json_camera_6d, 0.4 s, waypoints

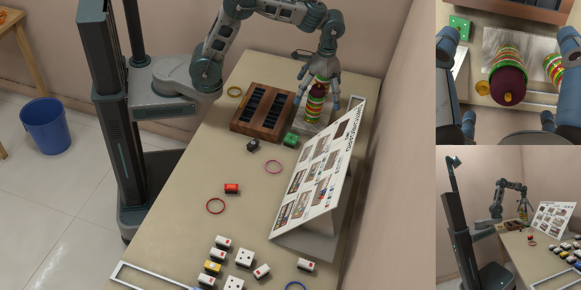R 346 -188 1479, 0 67 74, 84 -41 36, 160, tips 0 -93 157, 94 0 157, 0 93 158, -94 0 158. Base. Camera 1134, 0 -67 -74
{"arm": {"position": [0.346, -0.188, 1.479], "rotation": [-0.544, -0.620, 0.565, 0.839, -0.406, 0.362], "gripper": 0.160, "thumb": [0.000, -0.093, 0.157], "index": [0.094, 0.000, 0.157], "middle": [0.000, 0.093, 0.158], "ring": [-0.094, 0.000, 0.158]}, "base": [0.000, 0.000, 0.000]}

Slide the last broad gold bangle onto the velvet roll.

{"arm": {"position": [0.336, -0.207, 1.463], "rotation": [-0.544, -0.620, 0.565, 0.839, -0.406, 0.362], "gripper": 0.132, "thumb": [0.000, -0.072, 0.157], "index": [0.074, 0.000, 0.157], "middle": [0.000, 0.075, 0.157], "ring": [-0.075, 0.000, 0.157]}, "base": [0.000, 0.000, 0.000]}
